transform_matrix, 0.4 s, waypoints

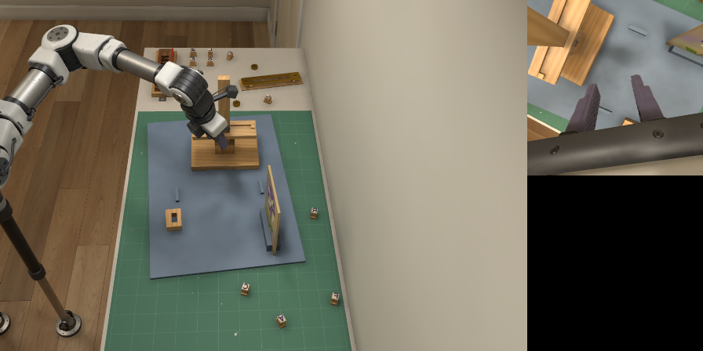R 717 222 228, 23 23 -95, 71 -71 0, 40. Base. Camera 803 -699 1182, 3 65 -76, 100 1 5
matrix: 0.668 0.707 0.233 0.717 0.669 -0.707 0.229 0.222 0.327 0.003 -0.945 0.228; gripper: 0.040
base: 0.000 0.000 0.000

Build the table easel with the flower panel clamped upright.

matrix: 0.344 0.934 0.093 0.776 0.926 -0.354 0.130 0.172 0.154 0.041 -0.987 0.247
